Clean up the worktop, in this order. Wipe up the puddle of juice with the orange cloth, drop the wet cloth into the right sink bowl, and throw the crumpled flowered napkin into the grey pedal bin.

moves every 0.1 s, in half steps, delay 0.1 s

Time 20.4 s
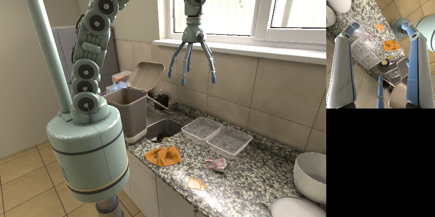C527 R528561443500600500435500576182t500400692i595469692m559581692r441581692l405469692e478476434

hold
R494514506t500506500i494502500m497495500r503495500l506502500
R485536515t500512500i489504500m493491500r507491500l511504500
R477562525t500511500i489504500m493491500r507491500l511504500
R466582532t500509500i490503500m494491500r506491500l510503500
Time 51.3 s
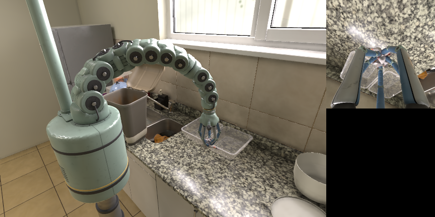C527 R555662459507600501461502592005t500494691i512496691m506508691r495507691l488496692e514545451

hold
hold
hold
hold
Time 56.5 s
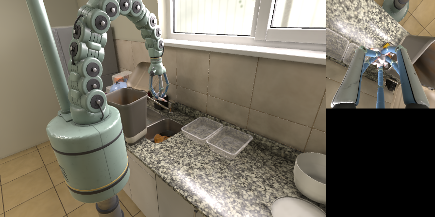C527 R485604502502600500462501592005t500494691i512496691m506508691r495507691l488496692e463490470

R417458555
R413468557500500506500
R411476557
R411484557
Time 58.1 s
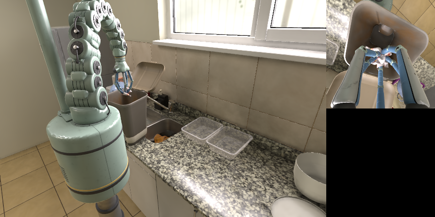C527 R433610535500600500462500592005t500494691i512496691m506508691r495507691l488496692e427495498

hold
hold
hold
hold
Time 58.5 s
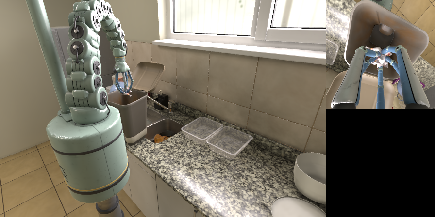C527 R434610535500600500462500592005t500494691i512496691m506508691r495507691l488496692e427495498

hold
hold
hold
hold
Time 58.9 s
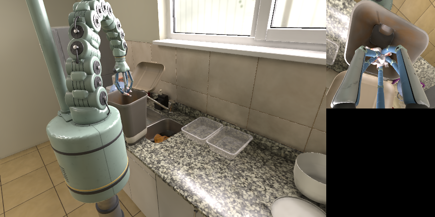C527 R434610535500600500462500592005t500494691i512496691m506508691r495507691l488496692e427495498

hold
hold
hold
hold
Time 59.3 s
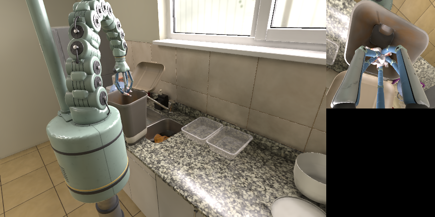C527 R434610535500600500462500592005t500494691i512496691m506508691r495507691l488496692e427495498

hold
hold
hold
hold
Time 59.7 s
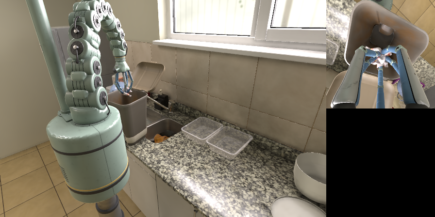C527 R434610535500600500462500592005t500494691i512496691m506508691r495507691l488496692e427495498

hold
hold
hold
hold
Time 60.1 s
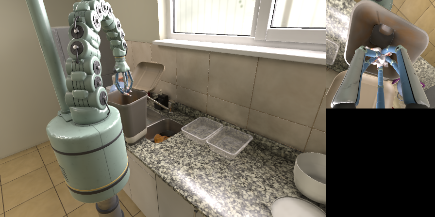C527 R434610535500600500462500592005t500494691i512496691m506508691r495507691l488496692e427495498

hold
hold
hold
hold
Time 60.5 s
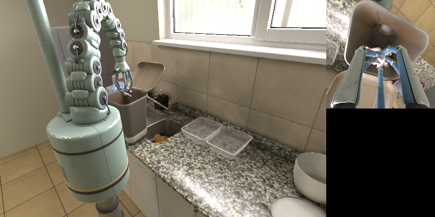C527 R434610535500600500462500592005t500494691i512496691m506508691r495507691l488496692e427495498

hold
hold
hold
hold
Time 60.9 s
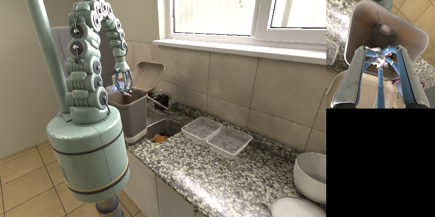C527 R434610535500600500462500592005t500494691i512496691m506508691r495507691l488496692e427495498

hold
hold
hold
hold
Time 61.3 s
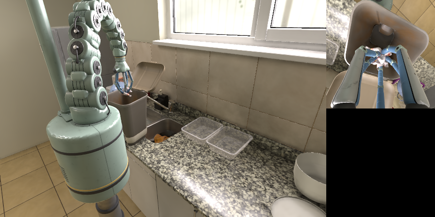C527 R434610535500600500462500592005t500494691i512496691m506508691r495507691l488496692e427495498

hold
hold
hold
hold
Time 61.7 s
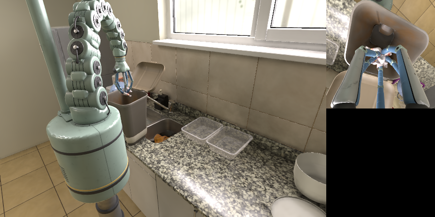C527 R434610535500600500462500592005t500494691i512496691m506508691r495507691l488496692e427495498

hold
hold
hold
hold
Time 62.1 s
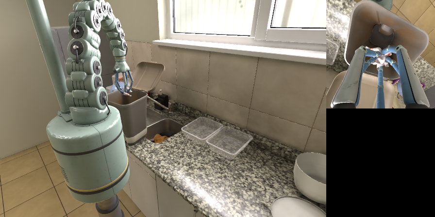C527 R434610535500600500462500592005t500494691i512496691m506508691r495507691l488496692e427495498

hold
hold
hold
hold
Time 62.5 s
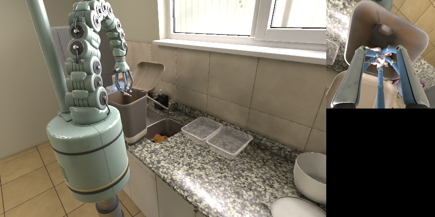C527 R434610535500600500462500592005t500494691i512496691m506508691r495507691l488496692e427495498

hold
hold
hold
hold
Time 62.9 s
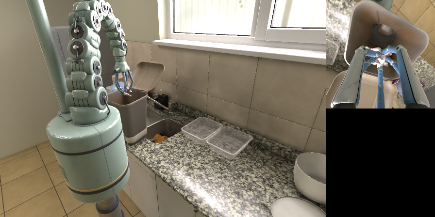C527 R434610535500600500462500592005t500494691i512496691m506508691r495507691l488496692e427495498

hold
hold
hold
hold
